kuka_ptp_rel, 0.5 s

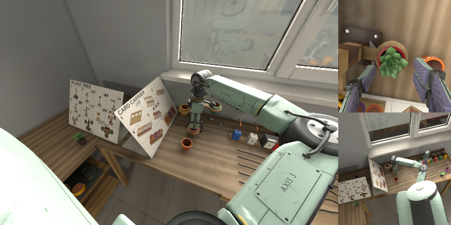R joints 30 107 -87 99 -74 90 138, 704 177 120, 0 -1 -100, -93 -36 0, 64. Torso joints 593. Base. Camera 228 45 573, 65 41 -64, 53 -85 0

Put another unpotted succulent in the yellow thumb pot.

PTP_REL {A1 -8.53, A2 5.58, A3 5.11, A4 -4.36, A5 6.14, A6 5.19, A7 6.00}
GRIP(80.2)
